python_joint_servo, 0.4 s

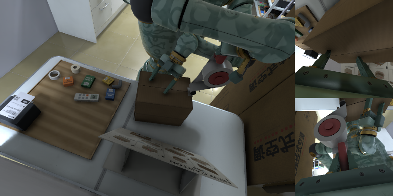R joints 115 6 -98 64 -77 129 32, 422 20 415, -68 20 -71, -28 -96 0, 22. L joints 67 4 -83 113 63 -94 73, 373 -154 204, 33 -52 -79, 85 53 0, 80. Torso joints 289. Base. Camera 771 -352 723, -53 21 -82, 20 97 12
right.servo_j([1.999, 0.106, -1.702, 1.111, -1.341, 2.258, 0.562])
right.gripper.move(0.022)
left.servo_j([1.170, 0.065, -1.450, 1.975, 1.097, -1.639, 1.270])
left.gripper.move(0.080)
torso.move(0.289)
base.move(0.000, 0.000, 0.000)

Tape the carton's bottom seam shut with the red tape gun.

right.servo_j([1.998, 0.116, -1.701, 1.122, -1.339, 2.256, 0.562])
right.gripper.move(0.001)
left.servo_j([1.165, 0.064, -1.454, 1.962, 1.099, -1.634, 1.265])
